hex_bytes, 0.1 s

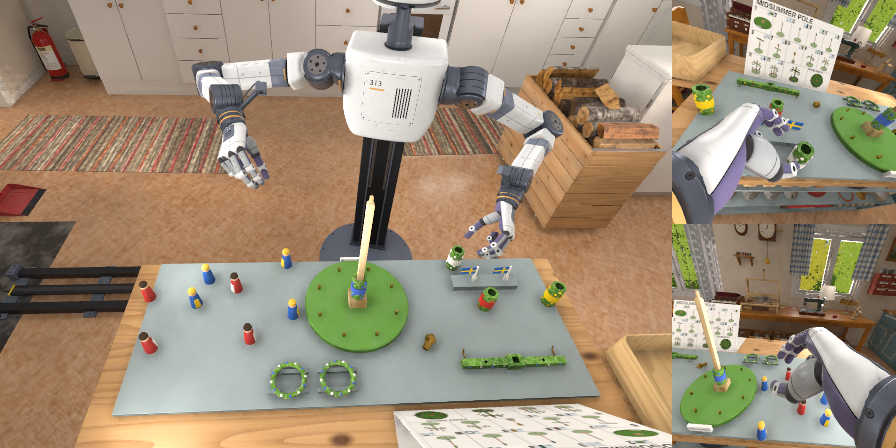R -152 577 692, 54 74 -40, -19 -35 -92, 36, tips 15 21 125, 23 72 126, 6 73 126, -10 40 66, -21 39 60. L 418 786 690, -75 62 -25, -31 0 95, 51, tips 15 -14 125, 24 -79 126, 6 -80 126, -10 -40 66, -22 -39 60. Base. Camera 891, 3 72 69, 100 -4 0

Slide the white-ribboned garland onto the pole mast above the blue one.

800800800800800800A018008008008008008008008008008008008008008008007E080784C80080080078C800800800800800800800800800800800800800800800800800800
